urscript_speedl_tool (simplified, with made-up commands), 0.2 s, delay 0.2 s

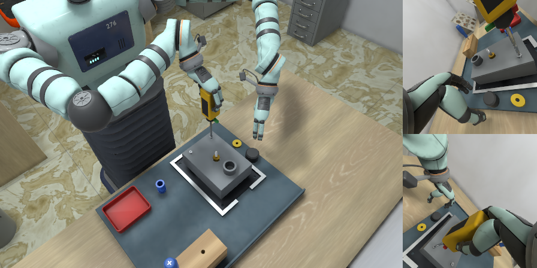R -8 613 587, -1 100 -1, 67 0 -74, 36, tips 13 14 104, 18 62 105, 4 63 105. L 137 739 587, 0 100 0, 17 0 98, 52, tips 13 -7 104, 18 -71 105, 4 -72 105. Base. Camera 877, -4 79 61, 100 5 0

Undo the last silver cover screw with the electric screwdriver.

right: speedl(in_tool([0.000, 0.000, 0.000, 0.00, 0.00, 0.00]), a=5)
right: rq_move(189)
right: set_thumb([0.000, 0.000, 0.000])
right: set_index([0.000, 0.000, 0.000])
right: set_middle([0.000, 0.000, 0.000])
left: speedl(in_tool([0.000, 0.000, 0.000, 0.00, 0.00, 0.00]), a=5)
left: rq_move(90)
left: set_thumb([0.000, 0.000, 0.000])
left: set_index([0.000, 0.000, 0.000])
left: set_middle([0.000, 0.000, 0.000])
set_base([0.000, 0.000, 0.00])
